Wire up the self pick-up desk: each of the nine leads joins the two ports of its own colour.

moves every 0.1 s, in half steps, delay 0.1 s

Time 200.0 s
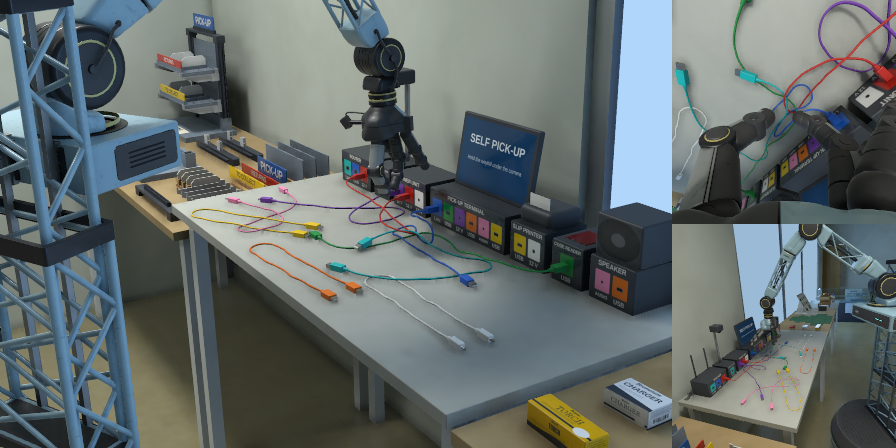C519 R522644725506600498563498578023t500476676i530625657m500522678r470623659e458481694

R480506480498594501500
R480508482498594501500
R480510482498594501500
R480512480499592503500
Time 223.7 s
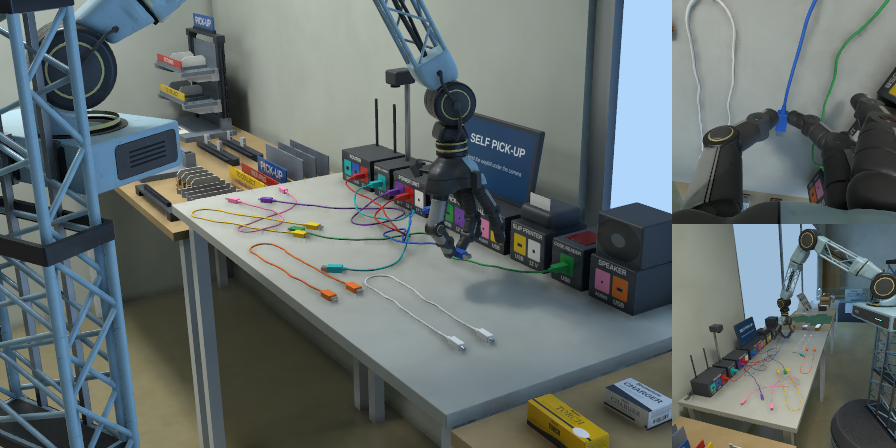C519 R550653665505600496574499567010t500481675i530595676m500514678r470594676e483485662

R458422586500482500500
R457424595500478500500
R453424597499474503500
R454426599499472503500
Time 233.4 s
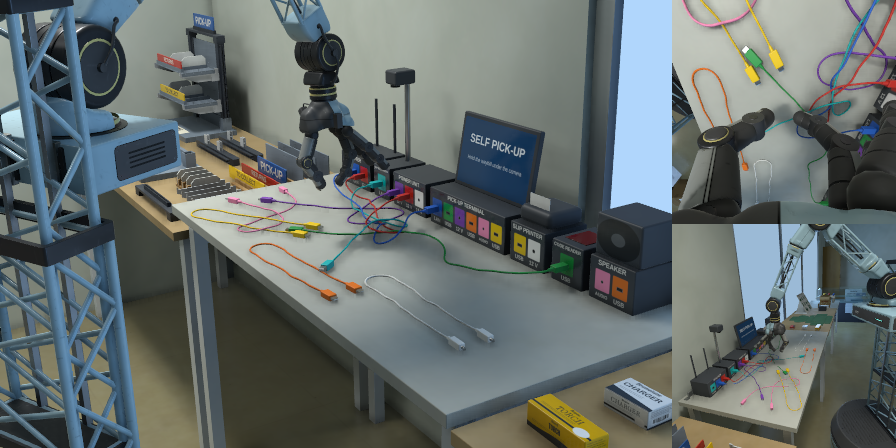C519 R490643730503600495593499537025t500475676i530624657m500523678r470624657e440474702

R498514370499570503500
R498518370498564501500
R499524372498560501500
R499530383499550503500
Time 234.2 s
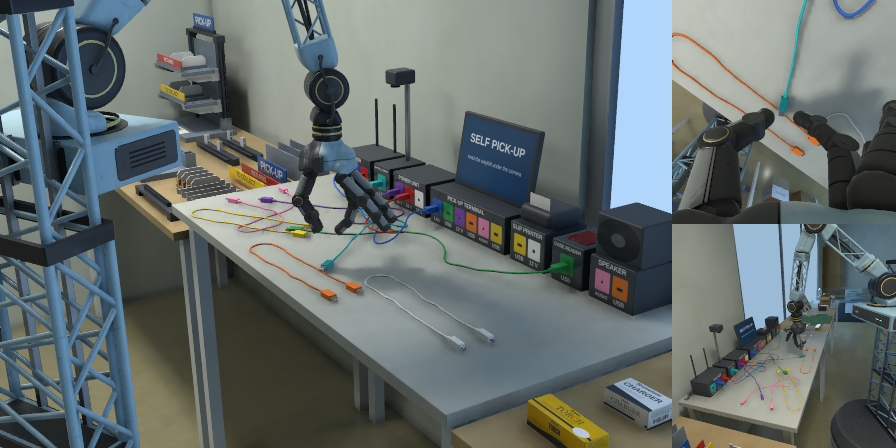C519 R489656688498600494595500470025t500475676i530624657m500523678r470624657e457476689

R500520496500502500500
hold
hold
hold
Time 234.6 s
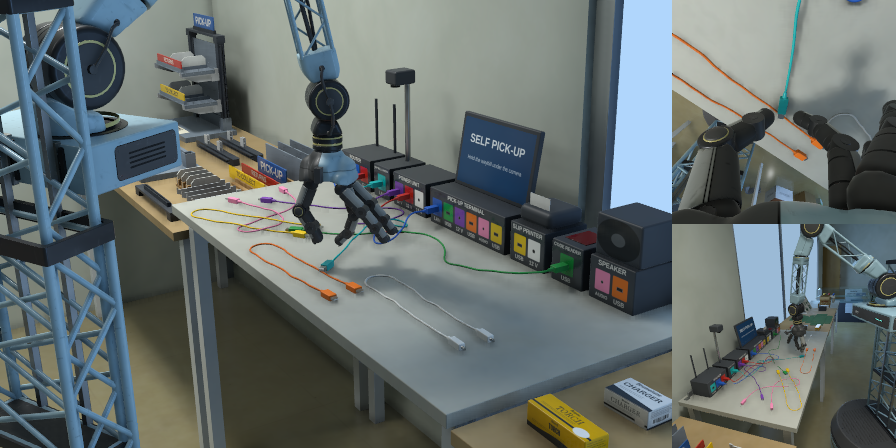C519 R489658688498600494595500469025t500475676i530624657m500523678r470624657e459478689

R501518502500496500500
R501536502499494498500
R501550502499494498500
R501548502502494499500
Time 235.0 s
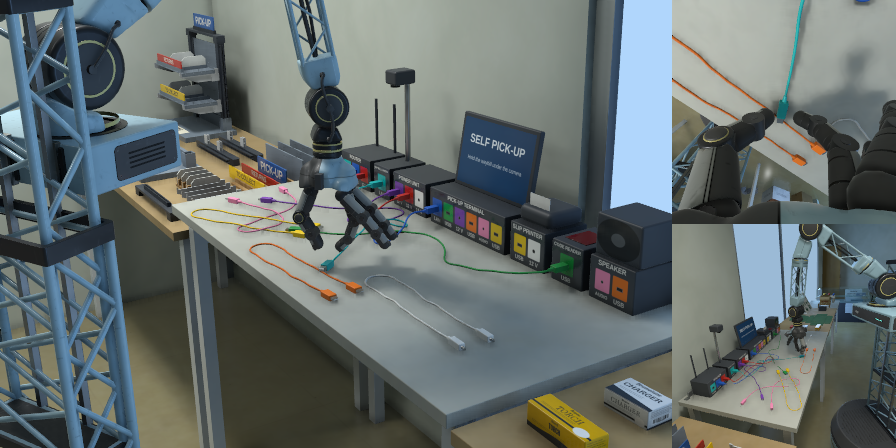C519 R489664688499600494596500472025t500475676i530624657m500523678r470624657e463482690

R500540500
R502530499
R500516500
hold
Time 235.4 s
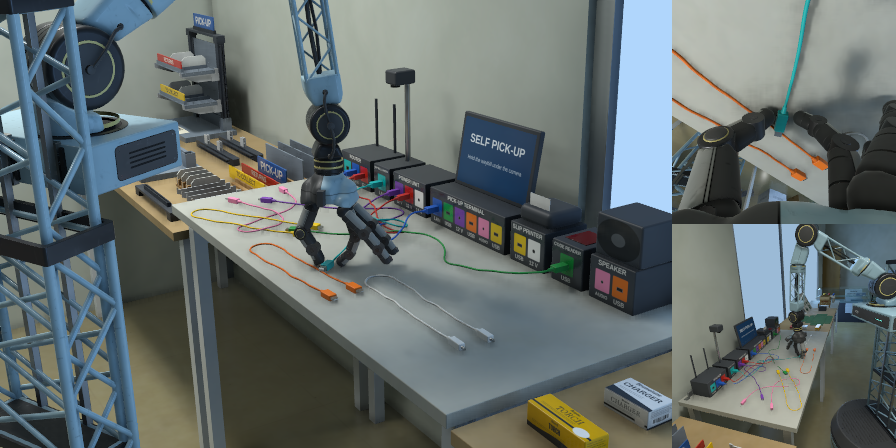C519 R490670688498600494596500473025t500475676i530624657m500523678r470624657e468487690

hold
hold
Rt500503500m500497500
Rt500504500m500495500
hold
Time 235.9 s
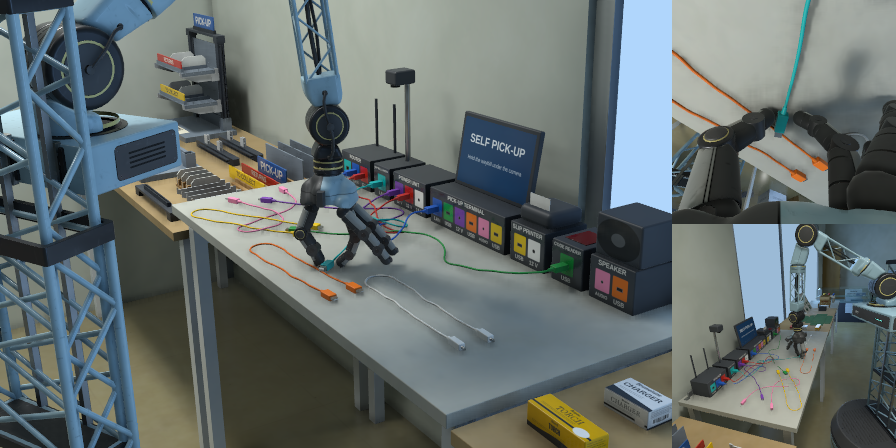C519 R490670688499600495596500473021t500476676i530624657m500521678r470624657e468488690

Rt500504500m500495500
Rt500504500m500495500
Rt500504500m500495500
Rt500501500m500499500
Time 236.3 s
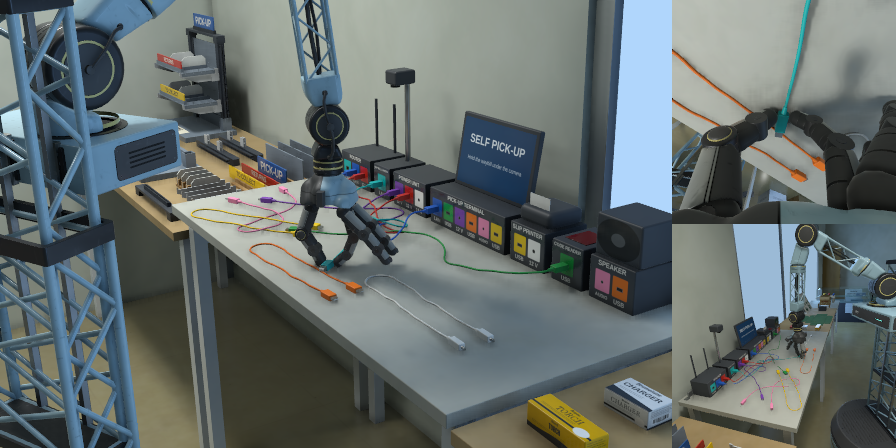C519 R489670688498600495596500473014t500479676i530624657m500517678r470624657e468488690

R500504500t500506498i500498502m500490496r500498502
Rt500513495i500493506m500480491r500493506
Rt500518492m500472486
R500500500i500492506r500492506
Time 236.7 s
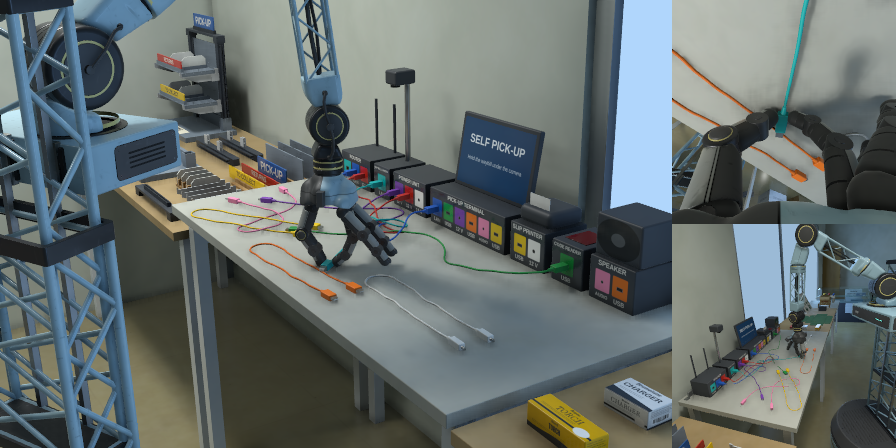C519 R489670688498600495596500473011t500480675i530621660m500514677r470621660e468488690

R500492500t500518492i500492506r500492506
R500482500i500492506r500492506
R500472500t500517493i500492505r500492505
R500464500i500492505r500492505
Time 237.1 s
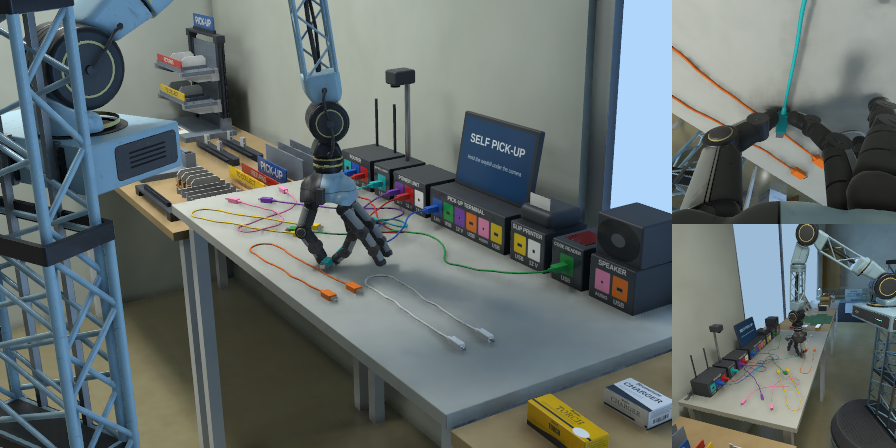C519 R489667688499600495596500473010t500481675i530610668m500514677r470611668e466485689

R500454500i500492505r500492505
R500452500i500492505r500492505
R500456500i500492505r500492505
R500470500498500501500
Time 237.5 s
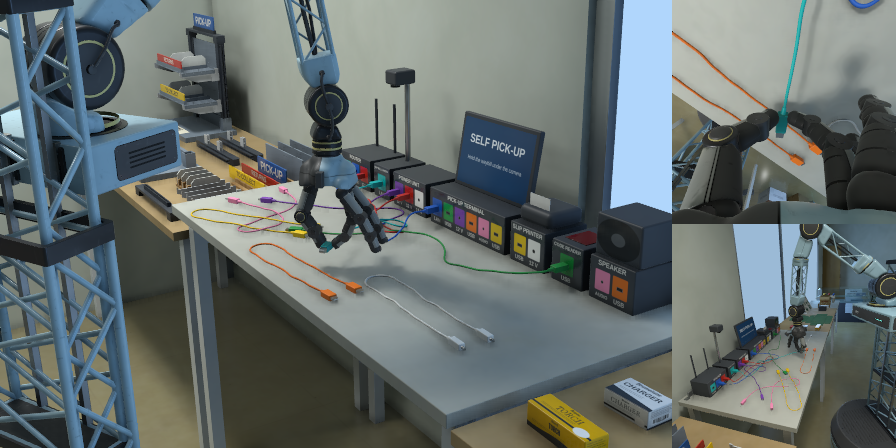C519 R489658688499600495596500473010t500481675i530601674m500514677r470601674e460478688

R500484500
hold
R502500499i500500499
hold
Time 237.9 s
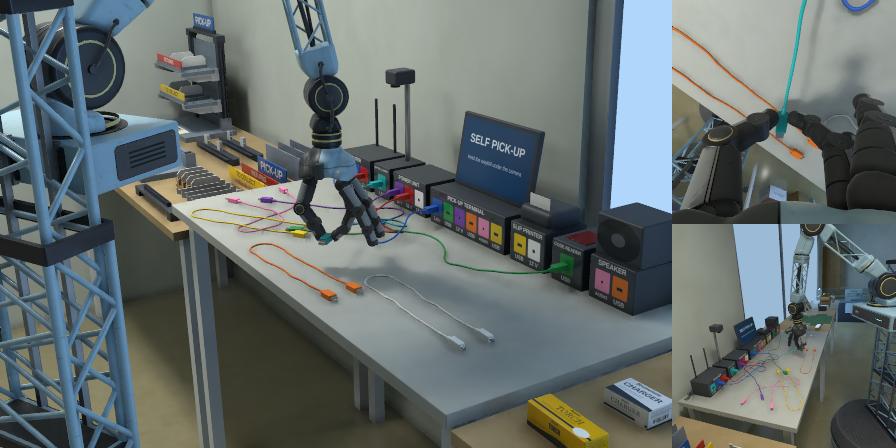C519 R489656688498600494596500473010t500481675i530598676m500514677r470598675e458476689

hold
Ri500497501
R497484510500496500500
R496456529499488498500
R493430556499478498500
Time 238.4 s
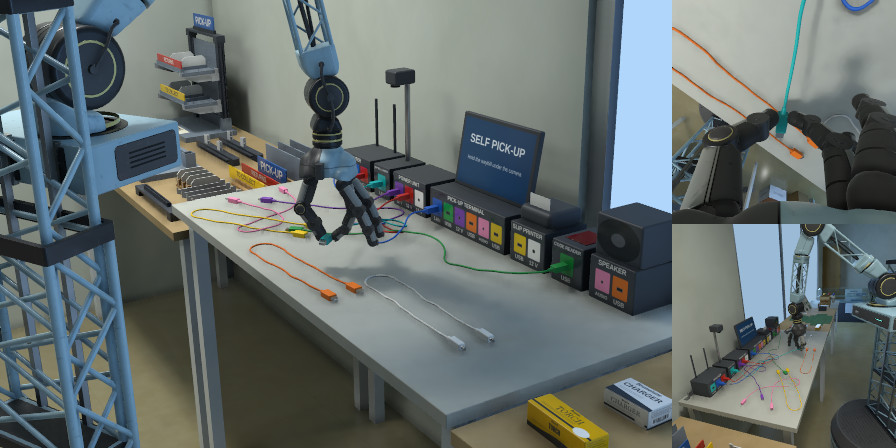C519 R489654689498600494597500475010t500481675i530595676m500514677r470598676e454474689

R491418578500468500500
R489414592500460500500
R489414596500454500500
R487418601499448498500
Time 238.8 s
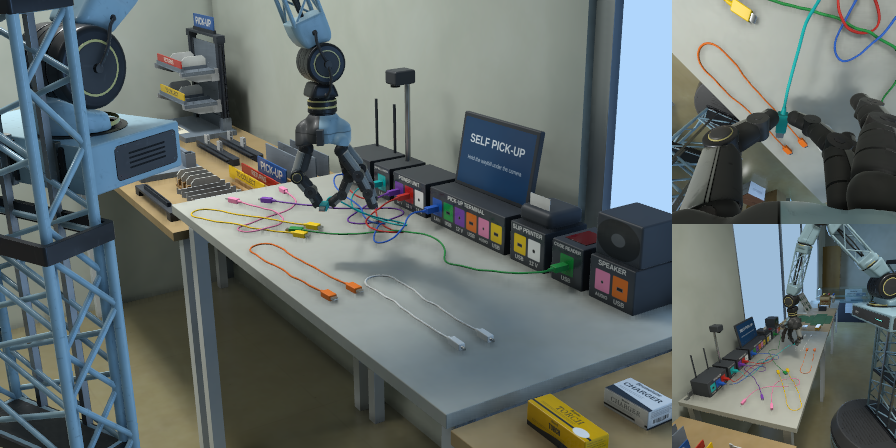C519 R488638705501600494600499498010t500481675i530595676m500514677r470598676e437464691

R487424603499444498500
R489434609500440500500
R487444614500438500500
R485458621500436500500
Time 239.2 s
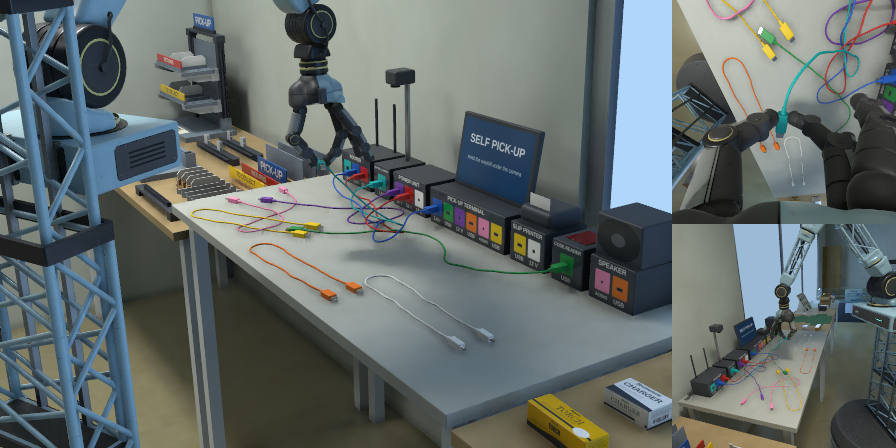C519 R485623727504600495593498538010t500481675i530595676m500514677r470598676e428460691

R485472625502434499500
R486486627502432499500
R488494628502432499500
R486502629502432499500
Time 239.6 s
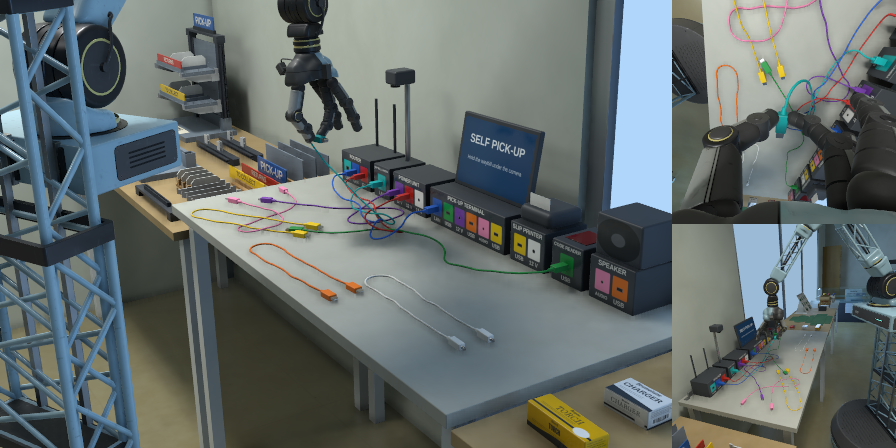C519 R483618752506600497565498576010t500481675i530595676m500514677r470598676e428464697

R484510628503432501500
R485520625503432501500
R486532623504434500500
R487546620504436500500
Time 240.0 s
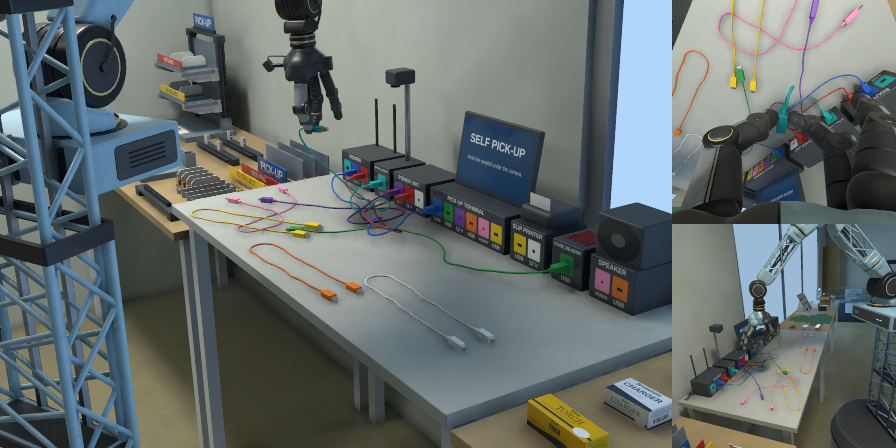C519 R480620778506600500522498597010t500481675i530595676m500514677r470598676e433474706

R489560613504438500500
R491570608504440499500
R489578602504444499500
R490582600504448500500
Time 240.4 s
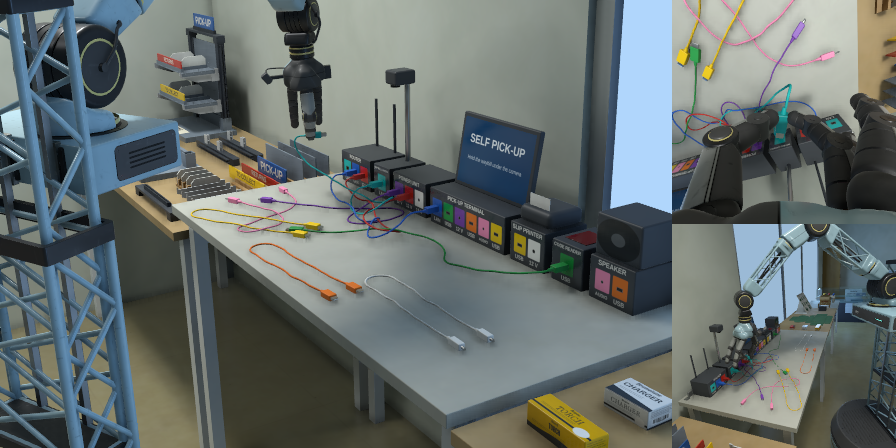C519 R478632801505600504479497598010t500481675i530595676m500514677r470598676e440492717

R493588596504452500500
R504590590503458501500
R513592581503464501500
R528584562504474500500
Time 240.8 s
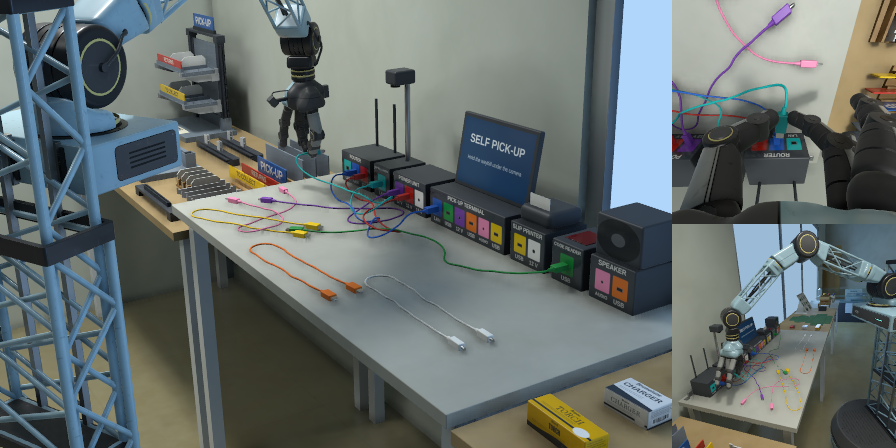C519 R477649820502600505449497586010t500481675i530595676m500514677r470598676e446517728

R541570542504488499500
R547544529
R540524521
R528508513
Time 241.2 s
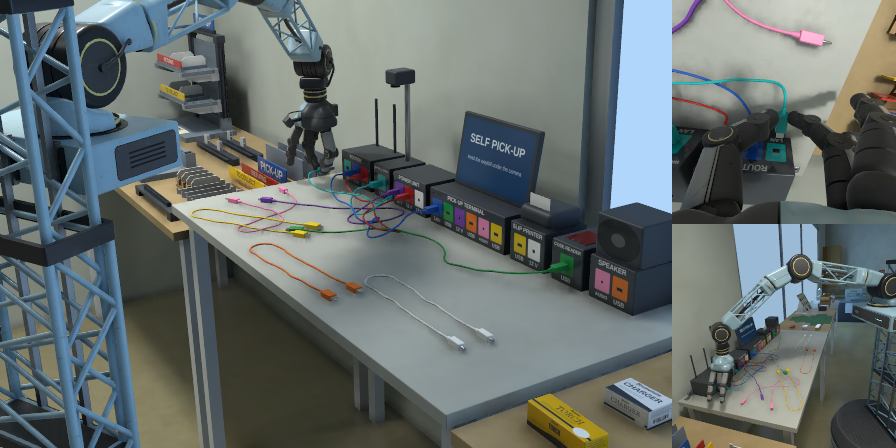C519 R485662829502600506442496581010t500481675i530595676m500514677r470598676e449535731

hold
R504500500502500499500
R500500500
hold
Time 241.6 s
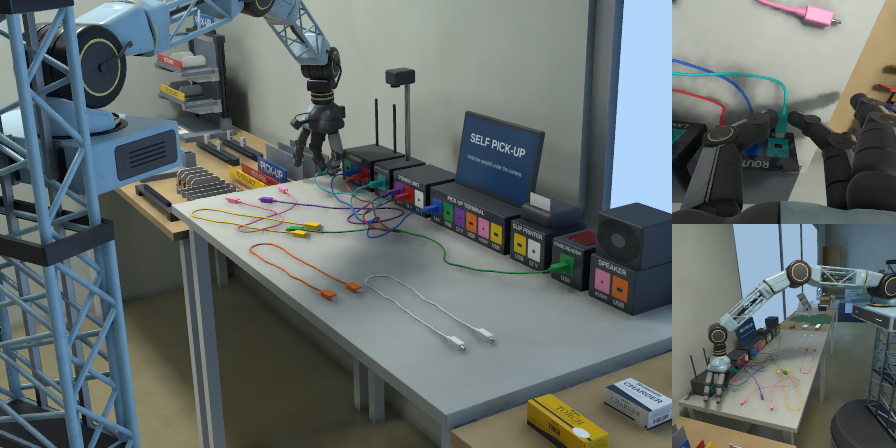C519 R487662830502600507442495581010t500481675i530595676m500514677r470598676e450536731

hold
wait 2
R508500504
R514500510
R517502511
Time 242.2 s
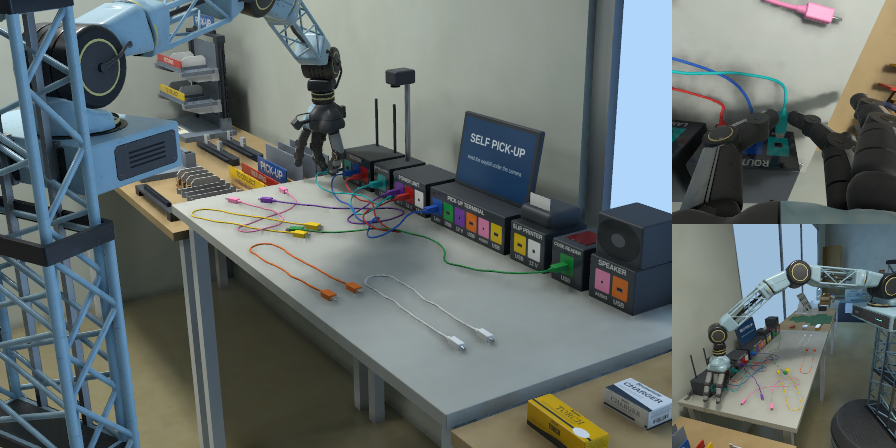C519 R489662831502600507442495581010t500481675i530595676m500514677r470598676e450538731

R517500511
R514500508
R513500506
R511500507
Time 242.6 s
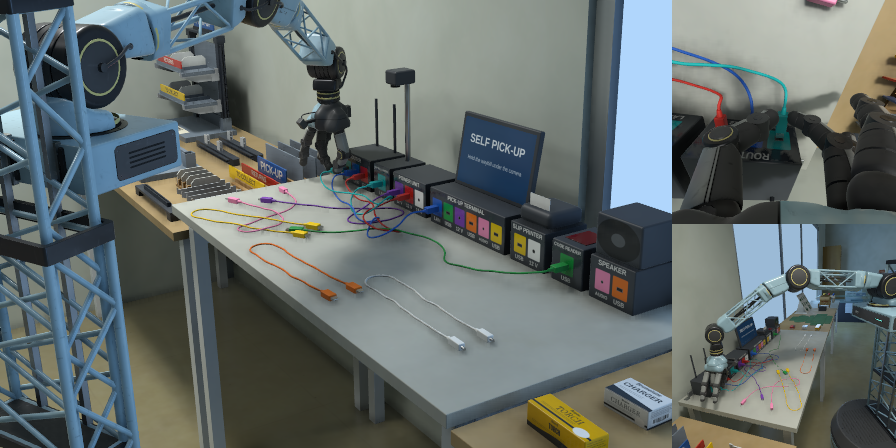C519 R491662833502600507442495581010t500481675i530595676m500514677r470598676e450542732

R511500507
R508500504
hold
hold
